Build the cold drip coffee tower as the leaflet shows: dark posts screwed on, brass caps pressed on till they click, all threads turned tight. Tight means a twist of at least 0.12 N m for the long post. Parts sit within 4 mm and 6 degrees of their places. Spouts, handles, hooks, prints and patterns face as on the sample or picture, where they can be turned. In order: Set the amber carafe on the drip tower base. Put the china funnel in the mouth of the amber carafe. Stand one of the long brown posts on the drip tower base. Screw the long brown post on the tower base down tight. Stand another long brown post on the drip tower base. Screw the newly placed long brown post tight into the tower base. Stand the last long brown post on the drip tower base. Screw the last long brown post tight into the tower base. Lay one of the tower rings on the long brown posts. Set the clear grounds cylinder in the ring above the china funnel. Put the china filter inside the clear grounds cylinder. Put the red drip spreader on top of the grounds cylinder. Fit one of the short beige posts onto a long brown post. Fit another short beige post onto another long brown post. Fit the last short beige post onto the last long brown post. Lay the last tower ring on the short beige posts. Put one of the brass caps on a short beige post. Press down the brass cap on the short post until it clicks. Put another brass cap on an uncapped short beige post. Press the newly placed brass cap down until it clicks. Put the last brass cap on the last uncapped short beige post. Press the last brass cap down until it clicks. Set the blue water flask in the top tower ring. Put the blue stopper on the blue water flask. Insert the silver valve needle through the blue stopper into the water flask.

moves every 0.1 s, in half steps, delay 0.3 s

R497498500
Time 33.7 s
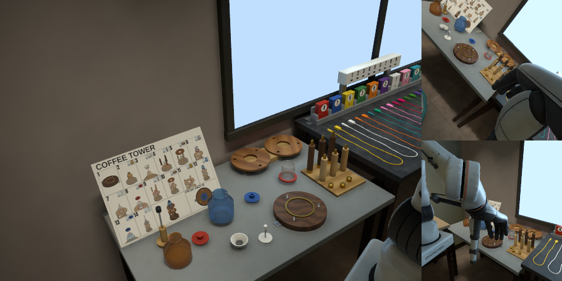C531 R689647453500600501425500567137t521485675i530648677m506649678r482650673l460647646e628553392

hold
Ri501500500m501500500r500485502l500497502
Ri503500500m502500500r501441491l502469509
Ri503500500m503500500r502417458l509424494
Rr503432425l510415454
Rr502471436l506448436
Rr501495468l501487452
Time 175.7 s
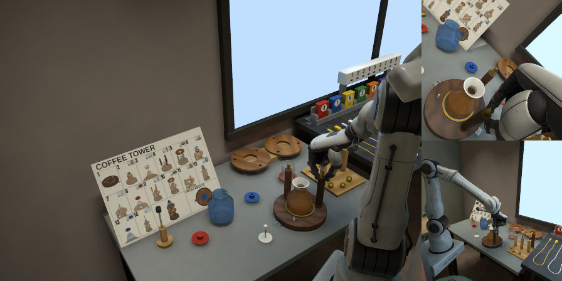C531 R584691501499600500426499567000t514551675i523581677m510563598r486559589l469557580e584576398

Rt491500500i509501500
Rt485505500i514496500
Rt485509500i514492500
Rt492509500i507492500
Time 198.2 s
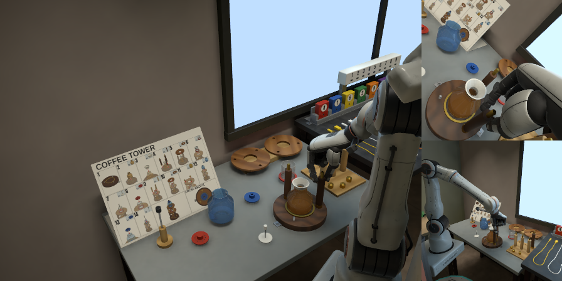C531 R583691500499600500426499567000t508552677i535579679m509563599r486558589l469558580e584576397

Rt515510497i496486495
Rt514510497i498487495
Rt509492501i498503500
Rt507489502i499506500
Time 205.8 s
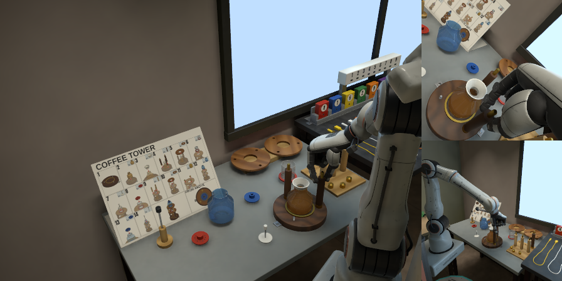C531 R583692500499600500426499567000t507553677i537577679m509563599r486558589l469558580e584576397

Rt516509497i494487494
Rt516509497i495486494
Ri496486495
Rt514510497
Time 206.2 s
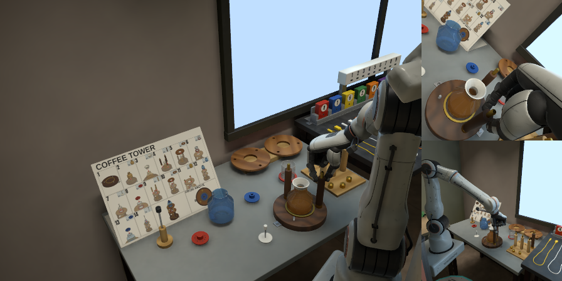C531 R583692501499600500426499567000t509552676i531580679m509563599r486558589l469558580e584576398

Rt508491501i498504500
Rt508488502i500507501
Rt506489502i500507500
Rt497497501i506503500
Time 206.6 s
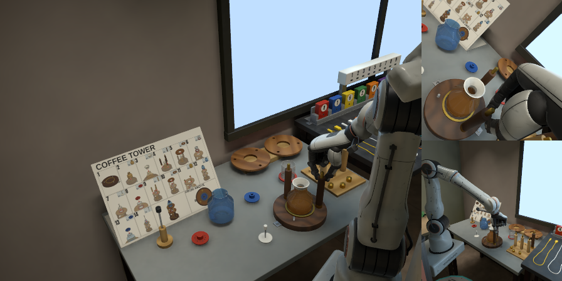C531 R584692501499600500426499567000t513552675i523580678m509563599r486558589l469558580e585576398

Rt488502500i511498500
Rt485507500i515494500
Rt487509500i511492500
Rt497510500i504491499
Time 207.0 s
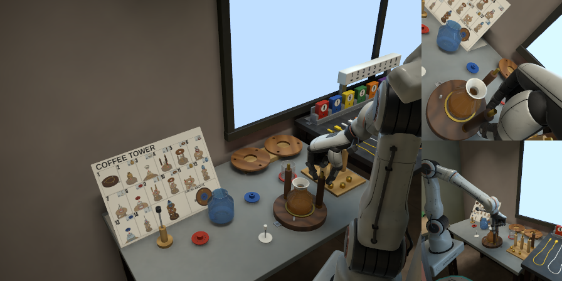C531 R583692500499600500426499567014t518540677i524587678m510563599r486558589l469558580e584576397

Rt507512499i496488497
Rt512514498i492485495
Rt513507499i493488496
Ri494488496
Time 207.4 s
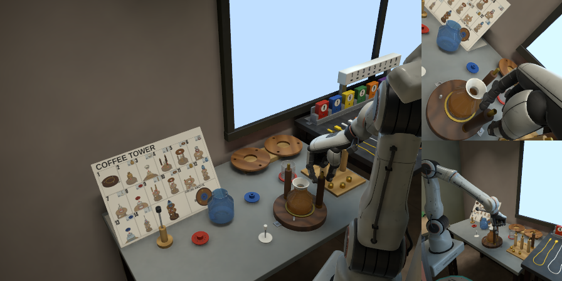C531 R583692500499600500426499567001t502549677i540579678m509563599r486558589l469558580e584576397

Rt513506499i494489495
Rt513507498i493488494
Rt514508497i493488494
Rt515508497i493487494
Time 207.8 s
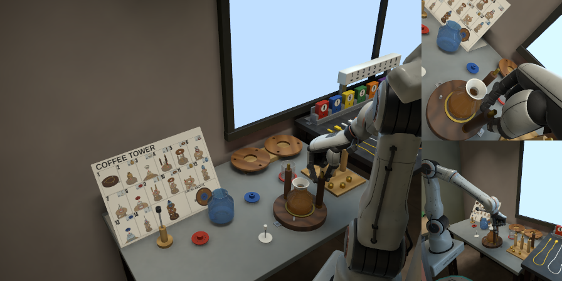C531 R583692500499600500426499567000t507553677i537578679m509563599r486558589l469558580e584576397

Rt516509497
Ri496486495
Rt515510497i498487495
Rt509492502i497503500
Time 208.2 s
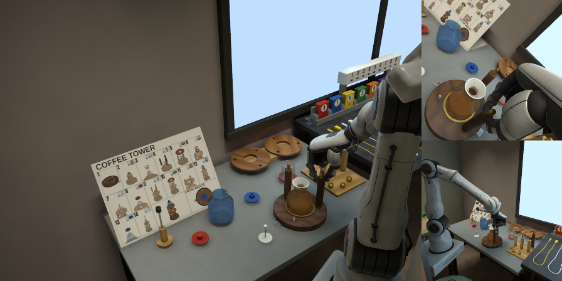C531 R583692501499600500426499567000t509551675i529581678m509563599r486558589l469558580e584576398

Rt508489502i499506501
Rt507488502i500507501
Rt499496500i503504500
Rt491501500i509500500
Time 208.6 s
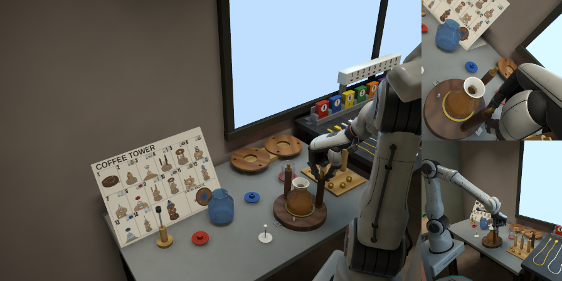C531 R584692501499600500426499567000t513551675i523581677m509563599r486558589l469558580e585576398

R500500500t486506500i514495500
Rt486509500i514492500
Rt493509500i507491499
Rt502511500i498490498
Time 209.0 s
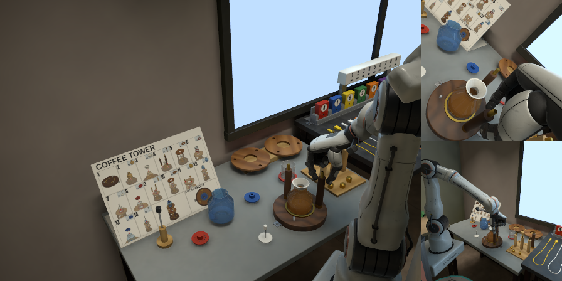C531 R583692500499600500426499567014t516540677i527587678m509563599r486558589l469558580e584576397

Rt510513499i493486496
Rt512513498i492484495
Rt512506499i494488496
Rt513506499i494489495
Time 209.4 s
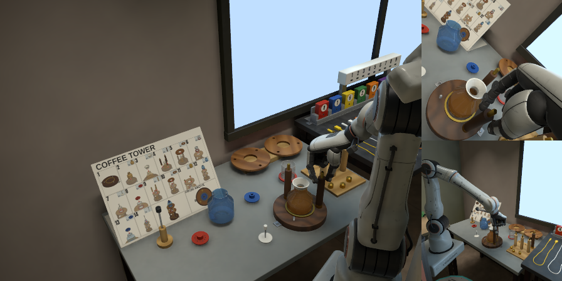C531 R583692500499600500426499567000t504551677i539578678m509563599r486558589l469558580e584576397

Rt514506498i494489494
Rt514507498i493488494
Rt515508497i493487494
Rt516508497i494487494
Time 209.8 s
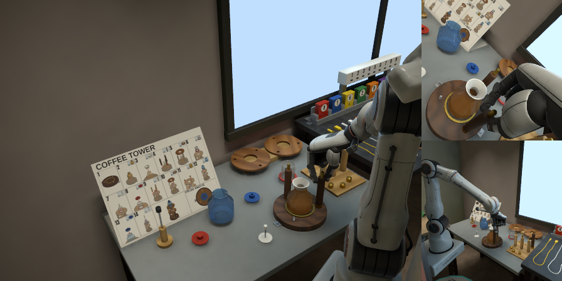C531 R583692500498600500426499567000t507553677i536578679m509563599r486558589l469558580e584576398

Rt516509497i495487494
hold
Rt514509497i498487495
Rt508490502i498505501
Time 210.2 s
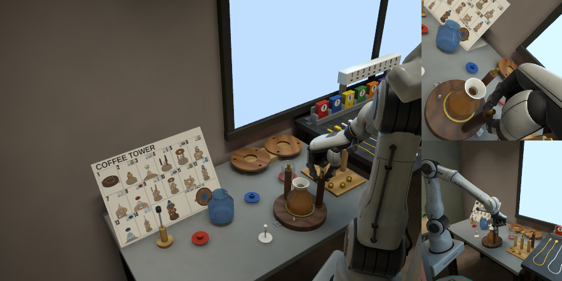C531 R583692501499600500426499567000t510552675i529581678m509563599r486558589l469558580e585576398

Rt507487502i499508501
Rt505489502i501507501
Rt496497500i507502500
Rt488503500i512497500
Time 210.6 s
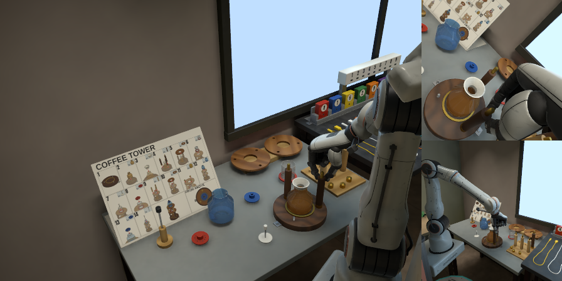C531 R584692501499600500426499567000t513551675i523581677m509563599r486558589l469558580e585576398

Rt485508500i514493500
Rt489509500i510492500
Rt498510500i502491499
Rt508512499i495487497
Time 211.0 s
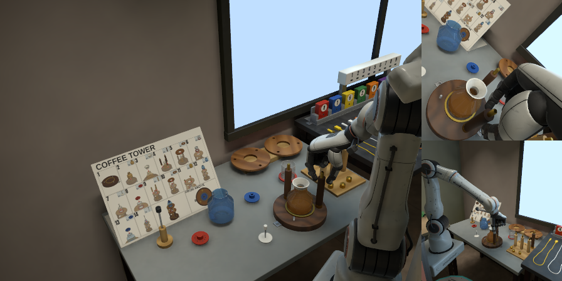C531 R583692500499600500426499567013t513541677i530586678m509563599r486558589l469558580e584576397

Rt513514498i492484495
Rt513507500i493488496
Rt513507499
Ri494488495
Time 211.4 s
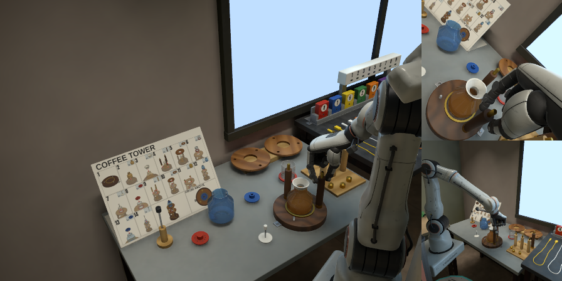C531 R583692500499600500426499567000t505552677i538578678m509563599r486558589l469558580e584576397

Rt514508498i494488494
Rt515508497i494488493
Rt516509497i494487494
Rt515509497i494486494
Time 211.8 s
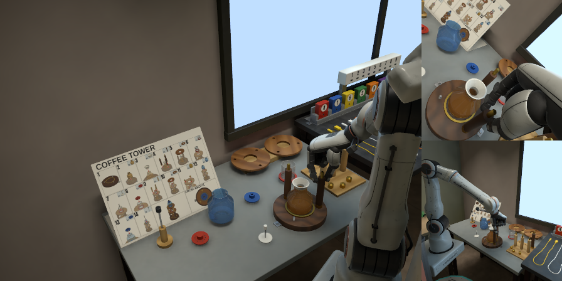C531 R583692500498600500426499567000t507552677i535579679m509563599r486558589l469558580e584576398

Rt515510497i495486495
Rt515510497
Rt509492502i498503501
Rt507488502i499507501
